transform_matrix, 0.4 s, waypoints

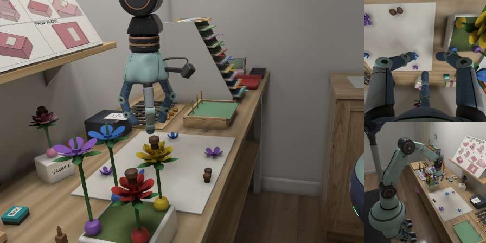R 492 92 994, 6 0 -100, 51 86 3, 51, tips 0 -34 146, 29 17 147, -29 17 146. Base. Camera 191 677 1236, 34 -87 -36, -94 -33 -7
matrix: -0.858 0.510 0.062 0.492 0.511 0.860 0.000 0.092 -0.053 0.032 -0.998 0.994; gripper: 0.051; thumb: 0.000 -0.034 0.146; index: 0.029 0.017 0.147; middle: -0.029 0.017 0.146
base: 0.000 0.000 0.000

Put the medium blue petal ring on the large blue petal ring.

matrix: -0.958 0.249 0.140 0.575 0.256 0.966 0.034 0.032 -0.127 0.068 -0.990 0.863; gripper: 0.052; thumb: 0.000 -0.033 0.146; index: 0.028 0.016 0.147; middle: -0.029 0.016 0.146
